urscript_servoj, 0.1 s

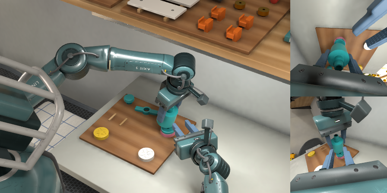R joints 70 41 -72 94 -50 27 -56, 550 -2 111, 29 94 -17, 96 -29 1, 29. L joints 113 0 -120 49 -63 96 -41, 569 84 92, -4 26 -96, -99 -15 0, 55. Torso joints 293. Base. Camera -102 -718 1007, 46 63 -63, 80 -60 -1
servoj([1.2261, 0.7103, -1.2533, 1.6481, -0.8684, 0.4767, -0.9768]) # right
rq_move(189) # right
servoj([1.9719, 0.0072, -2.0986, 0.8624, -1.1022, 1.6760, -0.7069]) # left
rq_move(128) # left
set_torso([0.293])
set_base([0.000, 0.000, 0.0000])

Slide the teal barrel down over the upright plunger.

servoj([1.9711, 0.0103, -2.0985, 0.8725, -1.1029, 1.6699, -0.7011]) # left
rq_move(150) # left
